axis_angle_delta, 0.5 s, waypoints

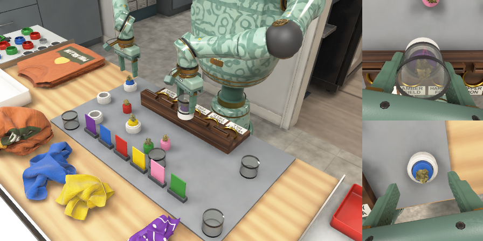R 285 -349 948, 0 0 -100, -2 -100 0, 70. L 378 48 1006, 1 0 -100, -25 -97 0, 55. Base. Camera 1089 627 1646, -61 -51 -61, -65 76 2

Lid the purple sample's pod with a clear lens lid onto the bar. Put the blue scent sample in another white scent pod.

right position: 0.0 0.0 -0.1; rotation: -0.98 0.17 -0.02 0.8
left position: -9.0 -4.8 -1.1; rotation: 0.03 0.02 -1.00 8.1; gripper: 4.5
base: 0.0 0.0 0.1
